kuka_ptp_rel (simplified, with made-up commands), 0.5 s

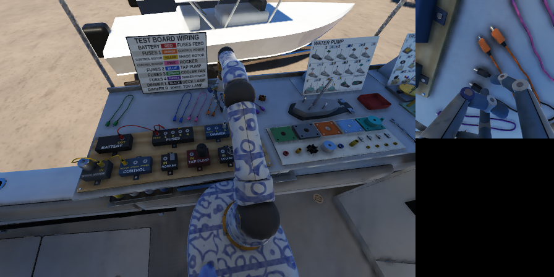R joints 0 58 -10 46 8 83 -6, 660 -34 53, -10 1 -99, 99 -1 -10, 29, tips 0 28 102, 17 10 147, -17 10 146. Torso joints 535. Base. Head -8 55. Camera 11 141 649, 57 -8 -82, -14 -99 0

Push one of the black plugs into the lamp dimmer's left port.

PTP_REL {A1 -0.20, A2 -1.03, A3 -0.19, A4 -0.21, A5 -0.27, A6 0.40, A7 0.19}
GRIP(28.5)
